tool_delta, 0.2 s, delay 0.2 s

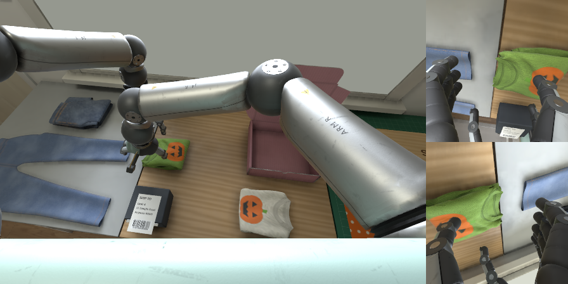R -240 599 342, -25 93 26, -95 -29 14, 115, tips 0 -67 145, 23 65 147, 0 65 147, -23 65 147. L -258 602 442, -10 98 -15, 99 8 -10, 114, tips 0 67 145, 23 -65 147, 0 -65 147, -23 -65 147. Base. Head 0 57. Camera 703, 0 84 54, 100 0 0

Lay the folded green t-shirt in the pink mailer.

R498481493500502499474t500511499i500483499m500484499r500484499 L499498500496501501473t500489499i500517500m500517500r500518500 B500500500
